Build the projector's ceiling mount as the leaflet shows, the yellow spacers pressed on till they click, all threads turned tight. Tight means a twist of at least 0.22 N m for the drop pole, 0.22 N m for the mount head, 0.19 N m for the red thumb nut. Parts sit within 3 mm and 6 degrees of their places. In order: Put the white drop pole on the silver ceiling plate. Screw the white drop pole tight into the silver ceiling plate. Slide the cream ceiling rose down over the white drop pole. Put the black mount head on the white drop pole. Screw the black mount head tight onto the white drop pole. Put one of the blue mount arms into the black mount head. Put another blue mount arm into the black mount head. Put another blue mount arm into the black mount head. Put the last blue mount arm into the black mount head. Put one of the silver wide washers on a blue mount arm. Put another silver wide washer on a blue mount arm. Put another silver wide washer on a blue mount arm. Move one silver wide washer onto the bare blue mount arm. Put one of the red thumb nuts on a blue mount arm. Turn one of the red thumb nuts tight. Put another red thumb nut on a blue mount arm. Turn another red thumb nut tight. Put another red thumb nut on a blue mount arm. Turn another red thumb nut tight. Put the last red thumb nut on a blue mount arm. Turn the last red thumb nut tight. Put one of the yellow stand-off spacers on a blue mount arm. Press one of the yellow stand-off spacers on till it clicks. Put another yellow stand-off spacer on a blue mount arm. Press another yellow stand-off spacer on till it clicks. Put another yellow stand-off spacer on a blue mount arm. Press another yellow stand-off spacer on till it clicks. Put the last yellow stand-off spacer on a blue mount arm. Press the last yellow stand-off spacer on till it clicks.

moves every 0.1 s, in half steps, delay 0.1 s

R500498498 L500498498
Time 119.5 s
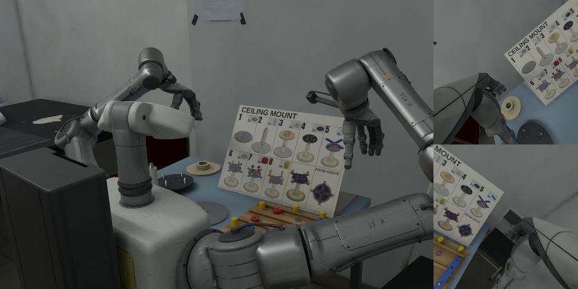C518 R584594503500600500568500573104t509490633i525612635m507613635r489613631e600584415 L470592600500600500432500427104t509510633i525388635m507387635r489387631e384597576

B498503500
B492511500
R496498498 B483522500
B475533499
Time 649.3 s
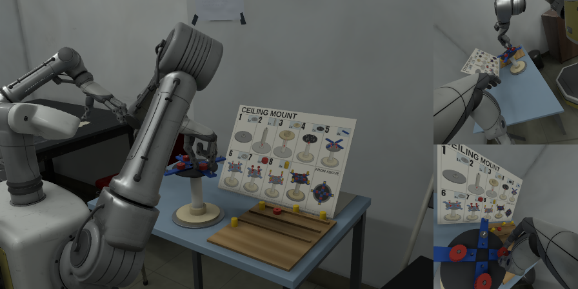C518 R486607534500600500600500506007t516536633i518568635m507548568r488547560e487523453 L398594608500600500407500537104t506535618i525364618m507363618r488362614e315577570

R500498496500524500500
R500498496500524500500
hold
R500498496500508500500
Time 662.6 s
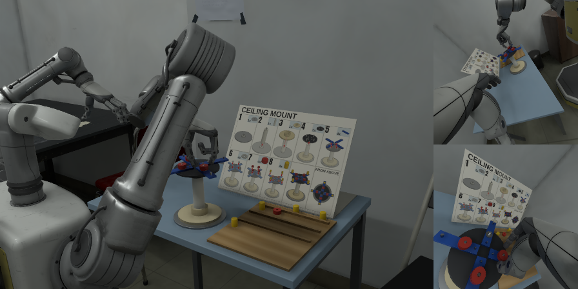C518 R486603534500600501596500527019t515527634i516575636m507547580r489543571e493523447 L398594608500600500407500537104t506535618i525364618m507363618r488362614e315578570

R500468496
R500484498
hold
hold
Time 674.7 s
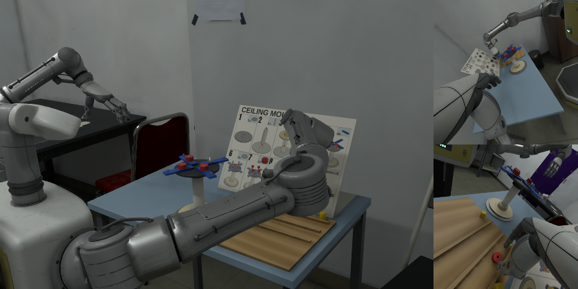C518 R538640539500600500408499539020t515526634i517576635m507547580r489543571e539588449 L398594608500600500407500537104t506535618i525364618m507363618r488362614e314578570

hold
R498516498
R498532498
R500534496
R500522496t500501500
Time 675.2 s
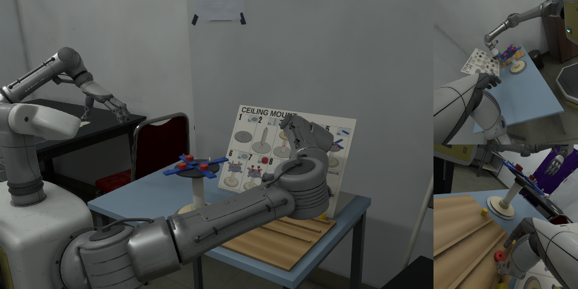C518 R538644539499600500408500539020t515526634i517576635m507547580r489543571e540590449 L398594608500600500407500537104t506535618i525364618m507363618r488362614e315578570

R500512498t501504500i500497500
hold
R500500498i499497500
Rt500503500i499497500
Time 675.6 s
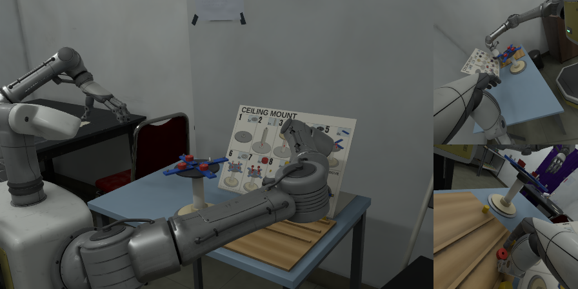C518 R538646539500600500408499539015t515529634i517574635m507547580r489543571e540592449 L398594608500600500407500537104t506535618i525364618m507363618r488362614e314578570

Ri499496500
R500500496t500503500i500496500
Ri500495500
Rt501503501i501494500
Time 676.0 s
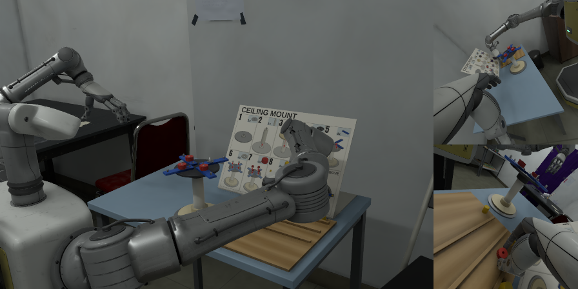C518 R538646539499600500408499539012t516532634i516573636m507547580r489543571e540592449 L398594608500600500407500537104t506535618i525364618m507363618r488362614e315578570

Ri501494500
Rt501504500i501492499
Rt500502499i501494498
Rt501508498i502489497m500500498r500500498
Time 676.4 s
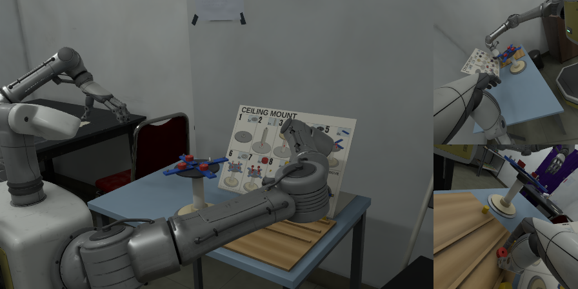C518 R538646539499600500408499539009t516534635i516570636m507547580r489543571e540592449 L398594608500600500407500537104t506535618i525364618m507363618r488362614e315578570

Rt501513496i502485496m500500496r500500497
Rt501515495i502484495r500500497
R500498498t501515495m500500497r500500497
R498480498t501514496m500500497r500500497e495486508
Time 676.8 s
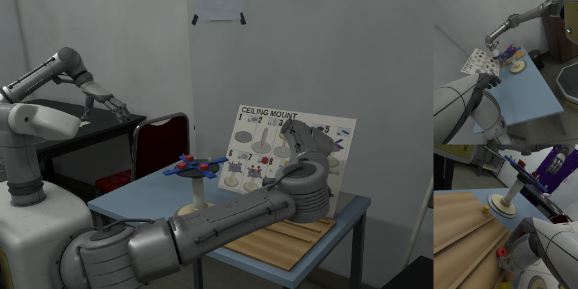C518 R538646539499600500408499539006t516535634i516569636m507547576r489544568e540592449 L398594608500600500407500537104t506535618i525364618m507363618r488362614e315578570

R492454499500498500500t501512497i502487497m500500497r500500497e491474509
R476422502500490498500t500508498i501492498m500500497r500501497e486466517
R457402506500482498500t500507498i501493498m500500497r500501497e479460528
R443390511500474500500t500507498m500500497e468450539
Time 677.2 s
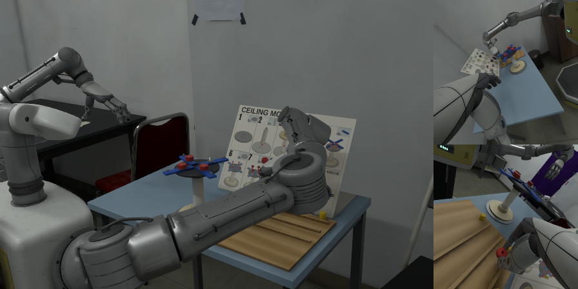C518 R535635540500600500406500535007t516534634i516569636m507547573r489544564e539587450 L398594608500600500407500537104t506535618i525364618m507363618r488362614e314578570

R435386512500470502500t501508498i502491498m500501497r500501498e461450551
R429386514500466500500t501510497i502490497e455452558
R420392515500462500500t501512497i501489497m500501498r500501499e448456566
R408404518500462500500t501513496i501487496r500501499e442456565
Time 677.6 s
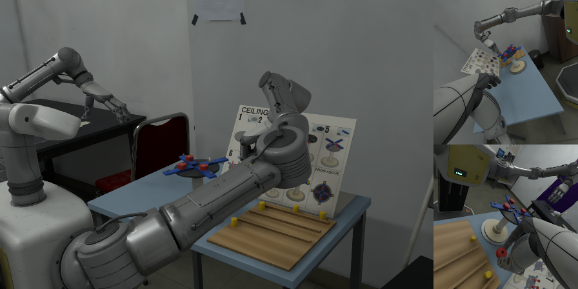C518 R521612543500600501401500513008t516534634i517568636m507548569r489545562e532576458 L398594608500600500407500537104t506535618i525364618m507363618r488362614e315578570

R398422521500466500500t501514496i502486496e440462563
R394452521500472500500t501515496i502485496e449476556
R398482521500478502500t501512496i502488496e458490546
R422504515500486502500t501511497i502489497m500500499
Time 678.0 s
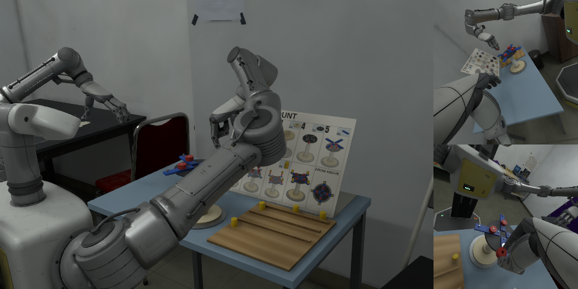C518 R500599548500600501401500490007t516535634i516568636m507548568r489546561e521568469 L398594608500600500407500537104t506535618i525364618m507363618r488362614e315578570

R451516508500492502500t501509497i502490497
R478512500t501508498i501492498
Rt501506498i501493498m500500501
Rm500500502r500500501
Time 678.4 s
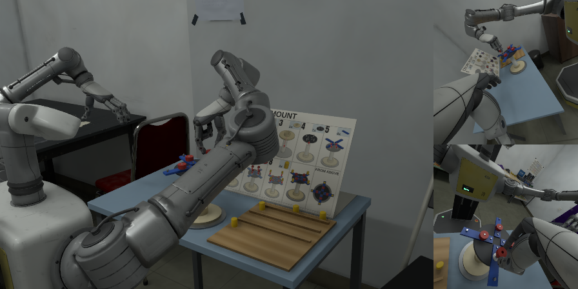C518 R491601550499600500401500484008t516534634i517569636m507548567r489546561e518568473 L398594608500600500407500537104t506535618i525364618m507363618r488362614e315578570

hold
Rm500500502
hold
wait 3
R500500498
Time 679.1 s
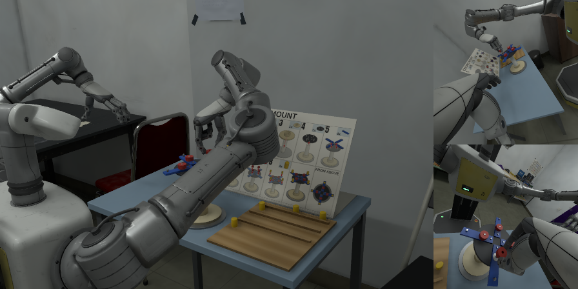C518 R491601550499600501401499485008t516534634i517569635m507548570r489546562e518568473 L398594608500600500407500537104t506535618i525364618m507363618r488362614e315578570

R500502498
R500506498
R500506496
R500506496
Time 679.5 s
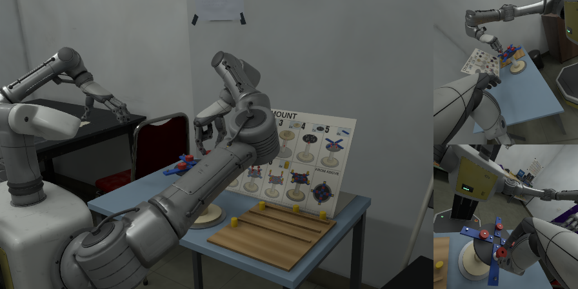C518 R491602550499600500401499485008t516534634i517569635m507548570r489546562e518569473 L398594608500600500407500537104t506535618i525364618m507363618r488362614e315578570

R498508496
R498508496
R500508496
R500508498
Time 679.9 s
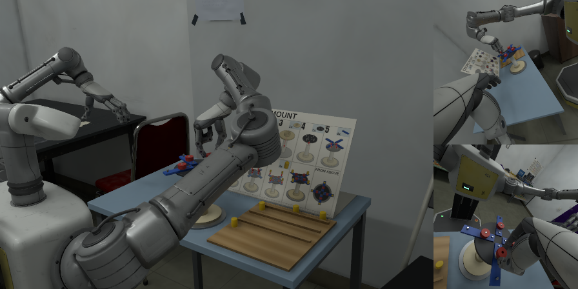C518 R491604550499600501401499485008t516534634i517569635m507548570r489546562e519570473 L398594608500600500407500537104t506535618i525364618m507363618r488362614e315578570

R500510498
hold
R500502496
Rt502508498r500499501
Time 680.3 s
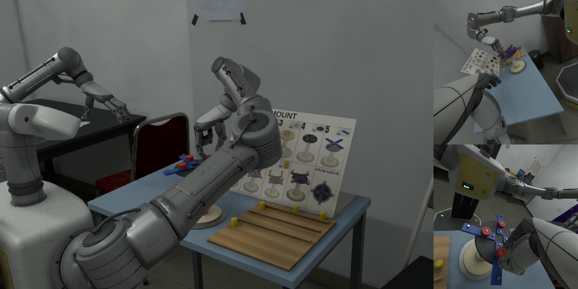C518 R491605550499600501401499485008t516535634i517569635m507548570r489546562e520571473 L398594608500600500407500537104t506535618i525364618m507363618r488362614e315578570

Rt501507499
Rt502508498i501492498
Rt502510498i501490498m500500499r500501499
Rt502511497i501489497m500500498r500501498
Rt502512497i502487497
Rt502514496i502486496
R500500496500516500500t502515495i502484495
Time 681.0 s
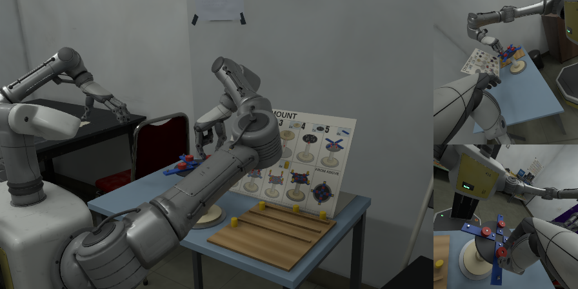C518 R491605550499600501401499485007t516535634i516568636m507548568r489546561e520571473 L398594608500600500407500537104t506535618i525364618m507363618r488362614e315578570

R500500496500544500500t502516495e525488462
R503500494500576500500
R505500492500600500500t502516495e540458405
R505500492502612500500e529440394
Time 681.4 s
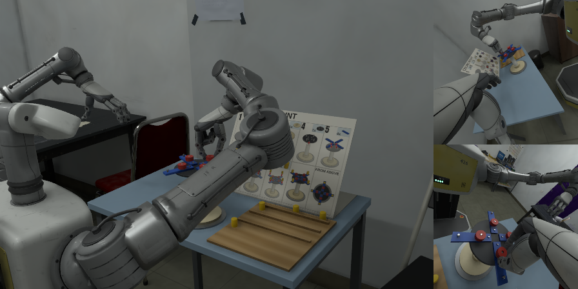C518 R492606550500600500403500522007t516535634i516568635m507548568r489546561e524568465 L398594608500600500407500537104t506535618i525364618m507363618r488362614e315577570

R503500492502616500500e507422396
R501500492504614500500e480404410
R501500492504610500500e446388431
R499500492504606500500e412376454
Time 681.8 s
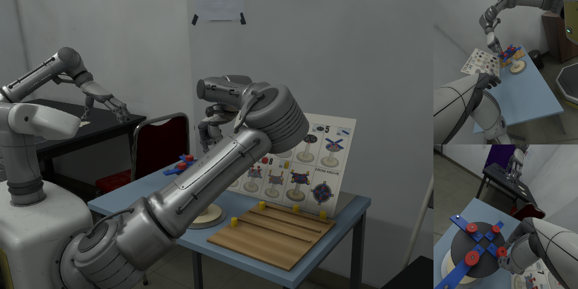C518 R492606549500600500449500586007t516535634i516568635m507548568r489546561e526552445 L398594608500600500407500537104t506535618i525364618m507363618r488362614e314577570

R497500492502604500500e381374480
R497500492502604500500e359384504
R497500492500608498500e379420524
R497498492500612498500e410456540
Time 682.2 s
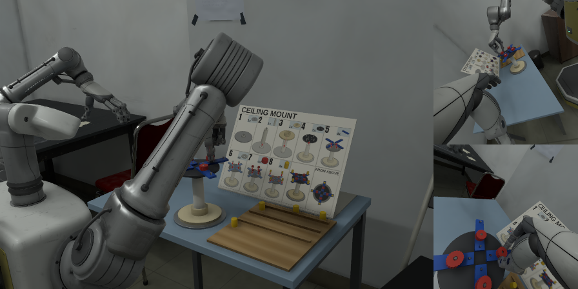C518 R492606548499600500521500598007t516536634i516568635m507548568r489546561e504528439 L398594608500600499407500537104t506535618i525364618m507363618r488362614e315578570

R496500496502616496500e431482558
R496500496500618496500
R496498498500618498500
R494498497498616498500
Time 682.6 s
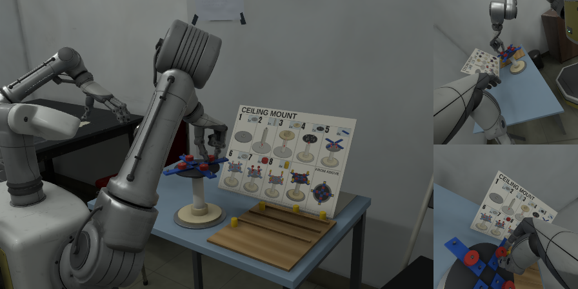C518 R491606548500600501591500542007t516535634i516568635m507548568r489546561e482521453 L398594608500600500407500537104t506535618i525364618m507363618r488362614e315578570

R496498498498616498500
R496498500498618498500e417540603
R496498500498618498500e453558602
R496498502498614498500
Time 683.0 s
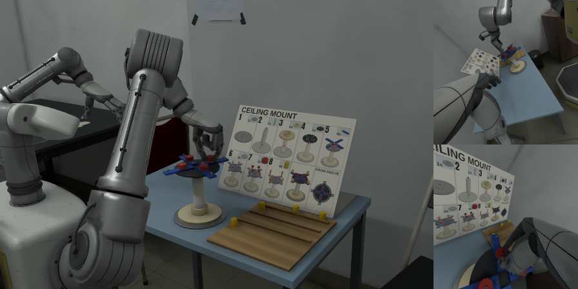C518 R490606548500600500596500471007t516535634i516567635m507548568r489546561e469525467 L398594608500600500407500537104t506535618i525364618m507363618r488362614e315578570

R498500502498600500500e501574580
R498498500498580500500t502512497i502489497e523568562
R500498498498548500500t501504499i501496499
R500496498t500499500i500500499
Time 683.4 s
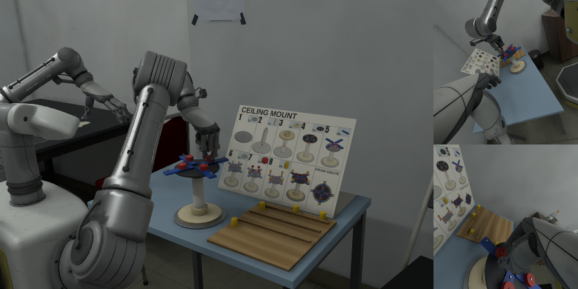C518 R490606548500600499559499419008t516534634i517568635m507548568r489546561e469537482 L398594608500600500407500537104t506535618i525364618m507363618r488362614e315578570

R500494496500504500500i500501500
R500494496500496500500t500499500
R500494496500470500500i500501500
R500492496500440500500t500498500i500502500
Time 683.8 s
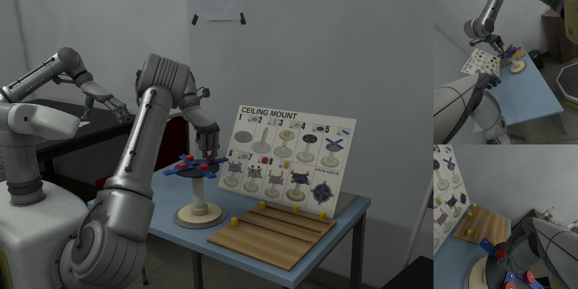C518 R490605548500600499558499419011t515532634i517569636m507548568r489546561e470539483 L398594608500600500407500537104t506535618i525364618m507363618r488362614e315578570

R503492492502414500500t499495500i500505500m500500502r500499503
R503496492502396500500m500500505r500498506
R503498492500388500500i500502500m500500506r500497507
R505498494500386500500m500500507r500499506e572470416
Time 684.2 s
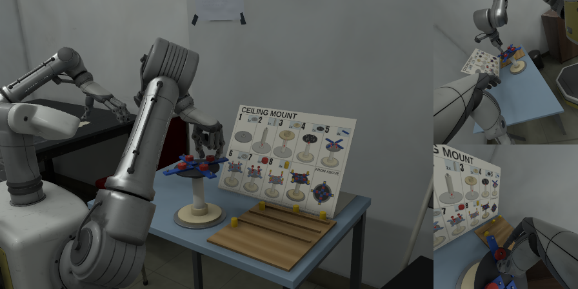C518 R491605548501600499595499470018t515527634i516574636m507548572r489544565e476530472 L398594608500600500407500537104t506535618i525364618m507363618r488362614e315578570

R505498494502386500500m500500503r500500504
R502498496502384500500m500500502r500500503
R504498496502384502500m500500502e608522417
R504500496502386502500
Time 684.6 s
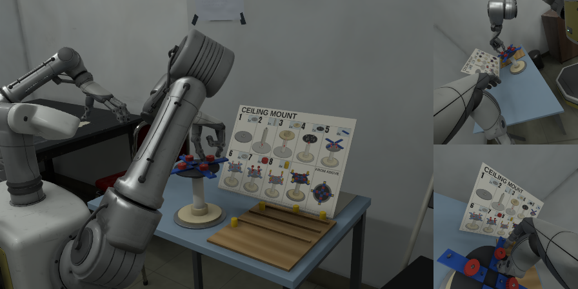C518 R491604548502600499581499558018t515527634i517574636m507548577r489543571e498528450 L398594608500600500407500537104t506535618i525364618m507363618r488362614e315578570

R504498498502386502500m499500502
R504498498500386502500m499500502e595560446
R506498501500386502500m500500502
R504498502502386502500e599608493
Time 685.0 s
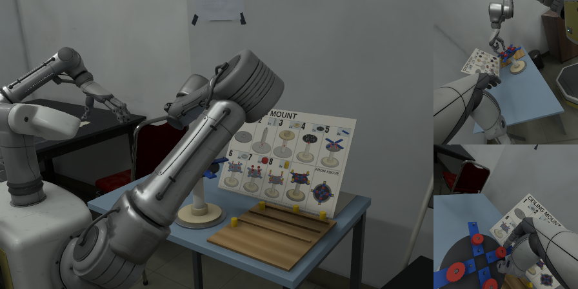C518 R492604548502600500523500597018t515527634i517574636m506547579r489543571e513536440 L398594608500600500407500537104t506535618i525364618m507363618r488362614e315578570

R504498502502386502500m500500501e604646523
R508500501500386504500
R504500500498386504500
R496498502498386502500
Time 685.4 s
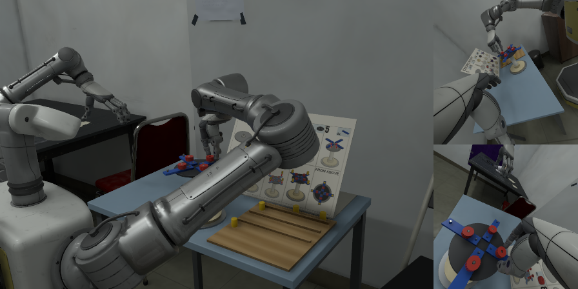C518 R493604549502600501446500584018t515527634i517574636m507547580r489543571e531559442 L398594608500600500407500537104t506535618i525364618m507363618r488362614e315578570

R494498499498384502500
R496500500496384502500e462556617
R496502498496384502500
R494504497496386502500t501502500i500498500e424516614
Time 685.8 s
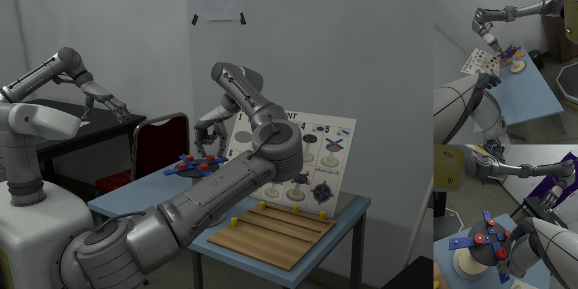C518 R492604549501600502402501518018t515527634i517574636m507547580r489543571e529574461 L398594608500600500407500537104t506535618i525364618m507363618r488362614e315578570

R494506495496400502500t501506500i500495500
R494504495496420500500i500495500e427492574
R497504494496452498500t501505500i500494500
Rt501504500i500494500
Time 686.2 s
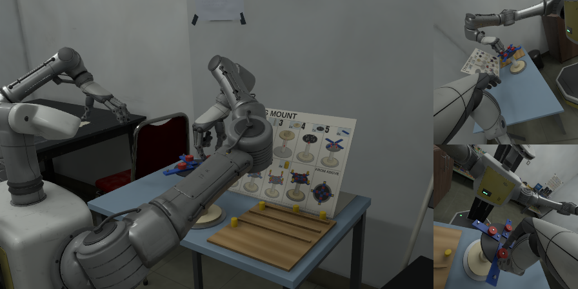C518 R491605549500600501411500455011t515532634i517570636m507547580r489543571e516575479 L398594608500600500407500537104t506535618i525364618m507363618r488362614e314578570

R500498496498498500500t500503499i500496499
Rt501510497i501491497m500500498r500500498
Rt501515495i502485495m500500496r500500497
Rt501516495i502484495r500500497
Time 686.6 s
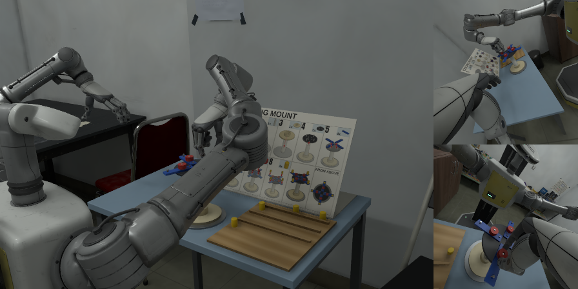C518 R491605549500600500412500452009t516533634i516569636m507548579r489543570e514575481 L398594608500600500407500537104t506535618i525364618m507363618r488362614e315578570

R498498496500504500500t501516495i503483494m500500497r500500497
R498498496500528500500t501516496m500500497r500500497
R500498496500558500500t501516495i503484495m500500497r500500497
R503498494502588500500t501517495m500500497r500501497e563490425
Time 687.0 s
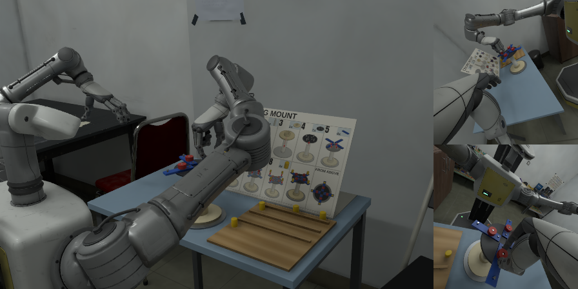C518 R491605549500600500407500464008t516533634i517567635m507548575r489543566e515575480 L398594608500600499407500537104t506535618i525364618m507363618r488362614e315578570

R501498494502606500500t501517495m500500497r500501497e567476403
R501498494502614500500t501516495m500500497r500501497
R500498496502616502500t501516495m500500497e542454393
R500498496504616502500t501516495m500500497r500501498
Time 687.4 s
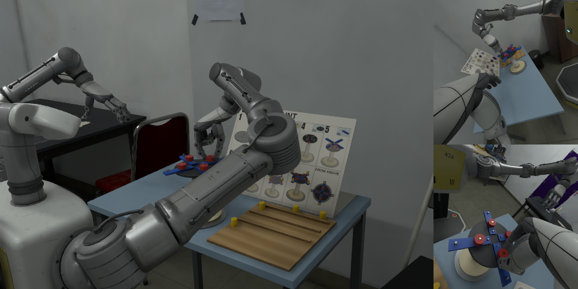C518 R491605549501600499407502536008t516533634i517568635m507548571r489545562e527570462 L398594608500600499407500537104t506535618i525364618m507363618r488362614e314577570

R500498496504614500500t501516495m500501497e498420409
R498498496504610500500t501516495r500502499
R498498496504606500500t501516495e452400450
R498498496504604500500t501516495
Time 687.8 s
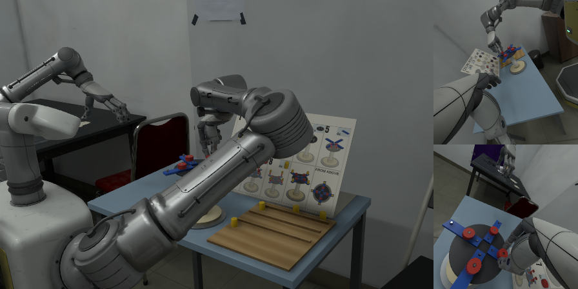C518 R491605549501600499461501592009t516534634i517568635m507549568r489546560e528554443 L398594608500600500407500537104t506535618i525364618m507363618r488362614e314577570

R498498496502606500500t501516495
R498498496502608500500t502516495e418424517
R498498496502610498500t502516495
R498498498500614498500t502516495e401442558
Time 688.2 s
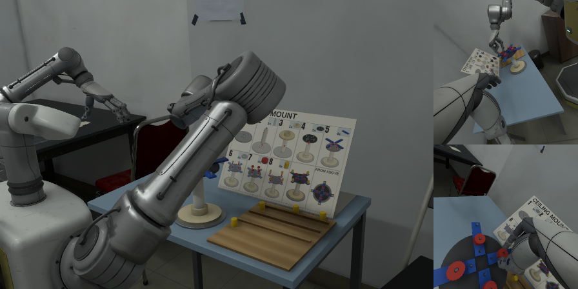C518 R491606549499600499535501594008t516534634i517568636m507549567r489547560e514536441 L398594608500600500407500537104t506535618i525364618m507363618r488362614e315578570

R500498498500616498500t502516496
R500498498500616496500t502516495e388468583
R500498498500616496500t502516495
R500496498498616498500t502516495e395504593
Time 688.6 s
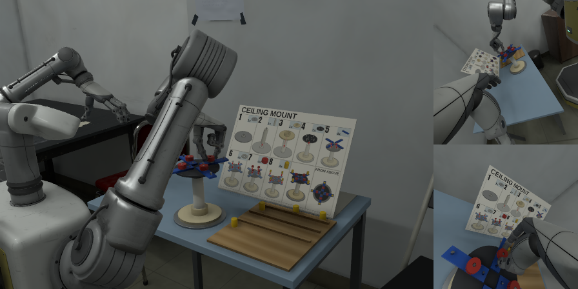C518 R491606549499600501592501539009t516534634i517568636m507549567r489547560e494527453 L398594608500600500407500537104t506535618i525364618m507363618r488362614e315578570

R500498498498616498500t502517495
R500498498498616498500t502516495
R500498498498616498500t502516495
R500498498498604498500t502517495e454556584
